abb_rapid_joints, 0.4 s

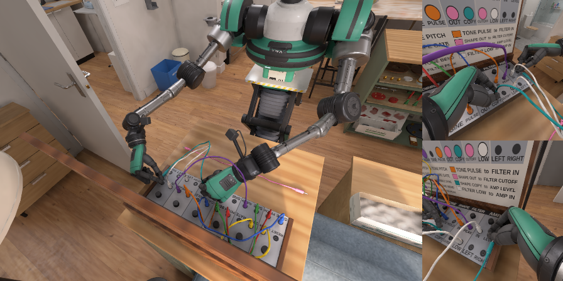R joints 55 21 -16 41 71 -62 -7, 675 -212 78, -6 65 -76, 100 9 0, 0, tips 15 41 125, 17 52 126, 6 44 68, -9 40 61, -21 40 55. L joints 56 10 -47 58 67 -47 22, 632 -60 92, -14 -64 -76, -97 23 -2, 0, tips 18 -37 125, 16 -54 126, 6 -44 67, -9 -41 59, -21 -40 53. Torso joints 338. Base. Camera 877 145 635, -57 -37 -73, -46 88 -8
T_ROB_R: MoveAbsJ [55.4,20.8,-16.4,41.1,70.6,-61.9,-7.5], vmax, fine, tool0;
T_ROB_R: g_MoveTo 0.0;
T_ROB_R: Set_thumb [14.7,40.7,124.8];
T_ROB_R: Set_index [16.5,51.8,125.7];
T_ROB_R: Set_middle [6.4,43.6,68.3];
T_ROB_R: Set_ring [-9.5,40.4,60.6];
T_ROB_R: Set_little [-21.2,40.3,54.8];
T_ROB_L: MoveAbsJ [56.5,10.1,-46.6,57.6,66.8,-47.2,22.1], vmax, fine, tool0;
T_ROB_L: g_MoveTo 0.0;
T_ROB_L: Set_thumb [18.1,-36.5,124.7];
T_ROB_L: Set_index [16.2,-54.1,125.7];
T_ROB_L: Set_middle [6.2,-43.9,67.1];
T_ROB_L: Set_ring [-9.5,-40.5,59.2];
T_ROB_L: Set_little [-20.9,-39.9,53.4];
Set_torso [338.2];
Set_base [0.0,0.0,0.0];

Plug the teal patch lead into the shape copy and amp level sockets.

T_ROB_R: MoveAbsJ [55.3,20.9,-16.5,41.8,70.4,-62.2,-6.7], vmax, fine, tool0;
T_ROB_R: Set_thumb [15.2,46.3,123.4];
T_ROB_R: Set_index [17.5,47.4,124.7];
T_ROB_R: Set_middle [6.3,43.6,68.4];
T_ROB_R: Set_ring [-10.5,41.2,60.8];
T_ROB_R: Set_little [-20.6,39.9,55.1];
T_ROB_L: MoveAbsJ [56.0,9.7,-47.1,56.8,66.3,-47.1,22.1], vmax, fine, tool0;
T_ROB_L: Set_thumb [15.3,-46.5,121.6];
T_ROB_L: Set_index [17.2,-45.5,122.7];
T_ROB_L: Set_middle [6.1,-43.8,67.5];
T_ROB_L: Set_ring [-9.6,-40.7,59.6];
T_ROB_L: Set_little [-20.7,-39.8,53.6];
